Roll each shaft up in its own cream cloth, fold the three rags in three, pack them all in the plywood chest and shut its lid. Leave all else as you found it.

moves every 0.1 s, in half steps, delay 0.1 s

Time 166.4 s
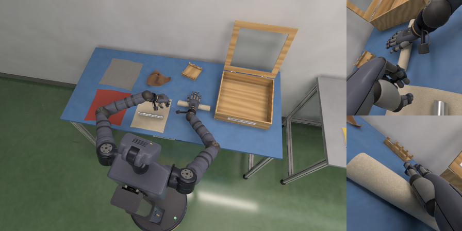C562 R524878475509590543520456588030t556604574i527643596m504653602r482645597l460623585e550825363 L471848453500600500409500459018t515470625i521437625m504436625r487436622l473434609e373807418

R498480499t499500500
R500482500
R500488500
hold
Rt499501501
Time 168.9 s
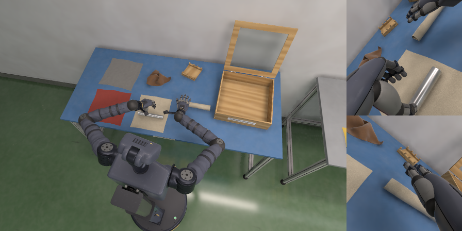C562 R498857451502597524522476595030t556604574i527643596m504653602r482645597l460623585e554816365 L441848444506600498440502420060t515491625i521416625m504416625r487415622l472413610e344805402

R434484454487498507500t500500499 L439502483498472499500
R434484454487500507500t501500500 L437500484498470499500
R433484453487500507500 L437500484498470496500
R434482454487498507500e473496522 L438502482498470496500
R436482455489498507500t499500500e470496522 L439502483498470499500
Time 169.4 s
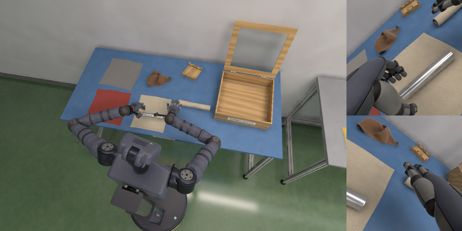C562 R480853438495599512522489597030t557604574i527643596m504653602r482645597l460623585e547816370 L424849440509600499465502406060t515491625i521416625m504416625r487415622l472413610e332799390

R452488468492500504500t500499500 L456500488498478499500
R478494486495500504500t499500500 L482500494
hold
hold
L500500500
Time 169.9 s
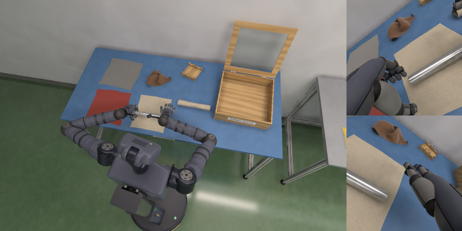C562 R472851432492599507522495597030t555604574i527643596m504653602r482645597l460623585e544816372 L416849437511599500478502403060t515491625i521416625m504416625r487415622l472413610e329797386

hold
Rt501500500i499500501
Rt513490506i498495507m500497504r500499501
Rt523464522i497482517m500486513r501493507l501499502
Rt511435540i496473522m500472519r503484514l503496505
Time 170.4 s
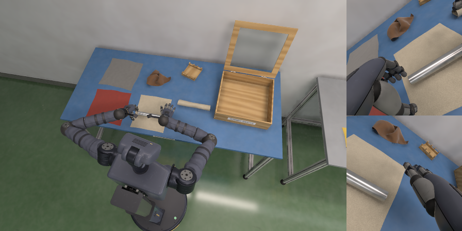C562 R472851432492599507522495597032t562599577i526641600m504652604r482644598l460623585e544816372 L416849437510599499477502403060t515491625i521416625m504416625r487415622l472413610e329796386

Rt476413544i496473518m500464517r504470520l508490512
Rt445417529i497483510m500470511r504477514l510484515
Rt449449512i498487506m500482505r502484508l509485512
Rt471471498m500491502r501489505l505492507
Rt491488497i500495502
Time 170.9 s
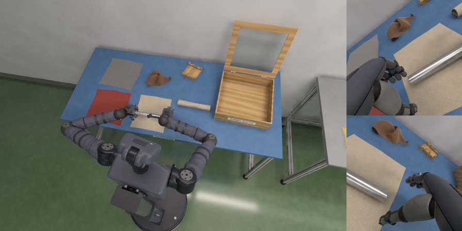C562 R472851432492599507522495597096t525496625i521609623m504610625r487614619l471606601e544816372 L416849437510599499477502403060t515491625i521416625m504416625r487415622l472413610e329796386

Rt493494498
Rr500498500
hold
hold
hold
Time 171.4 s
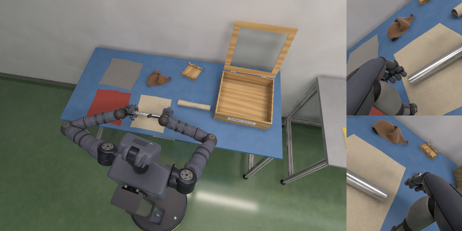C562 R472851432492599507522495597096t516488623i521606624m504607625r487607621l473604603e544816372 L416849437510599499477502403060t515491625i521416625m504416625r487415622l472413610e329796386

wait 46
R486506492t499513501i500489501m500492500r500492500l500494503 L499512494t500504500i500496500m500497500r500497500l500497499
R471512485t499517501i500484501m500487500r500487500l500490505 L499524489
R465516480497500500500t500515501i500486501r500487500l500490505 L499528489500498500500i500497500m500497500
R466514481t500506500i500495500m499488500r500489500 L499528489
R468516483499500502500t500503500i500497500m499495500r500494500l500496501 L500530490
